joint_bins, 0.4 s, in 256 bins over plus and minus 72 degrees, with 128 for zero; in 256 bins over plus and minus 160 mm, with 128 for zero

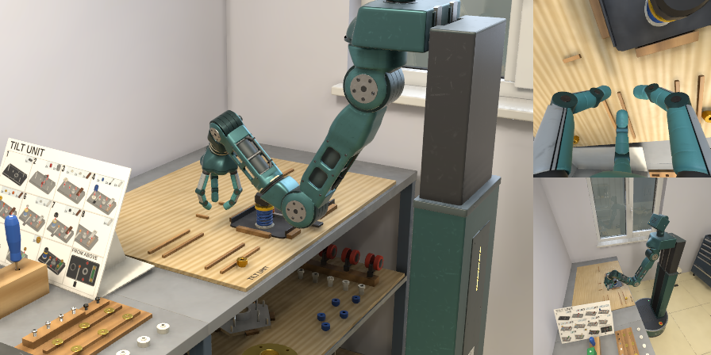R joints -2 22 113 -31 -97 -145, 523 -48 882, 11 -3 -99, -68 72 -10, 37, tips 0 -26 152, 23 13 153, -23 13 152. Torso joints 615. Base. Camera -611 1579 1629, 49 -81 -33, -86 -52 0

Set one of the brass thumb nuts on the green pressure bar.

109 112 151 129 124 124 63 128 128 128 128 128 128 128 128 128 128 128 128 128
